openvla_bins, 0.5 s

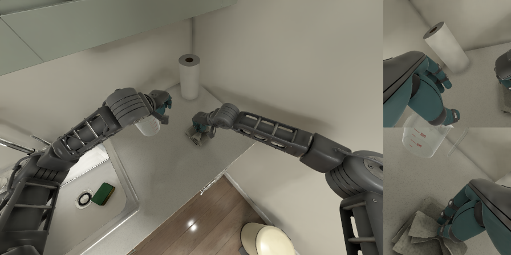R 39 11 668, 0 53 85, -73 -58 36, 0, tips 17 37 125, 24 51 125, 5 51 125, -13 47 122. L -102 -64 524, 4 38 92, -21 91 -36, 40, tips 15 -19 125, 21 -74 125, 4 -74 125, -12 -75 121. Base. Head 8 58. Camera 1525, 0 -53 -85

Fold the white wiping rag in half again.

124 125 130 128 128 128 0 128 128 128 128 128 128 128 128 128 128 128 128 128 128 128 128 128 128 106 128 128 128 128 128 128 128 128 128 128 128 128 128 128 128 128 128
